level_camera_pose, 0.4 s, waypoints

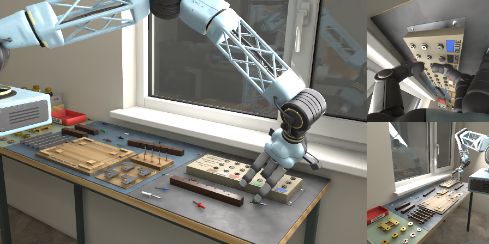R 292 447 1050, -1 83 56, -77 36 -53, 15, tips 0 -20 158, 30 125 157, 0 18 160, -30 122 159. Camera 509, 1 27 96, 100 -2 0
R573612512499583556423536447015t500500500i500500500m500500500r500500500

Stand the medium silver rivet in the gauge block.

R575608512500582557424537447015i500499501r500503498
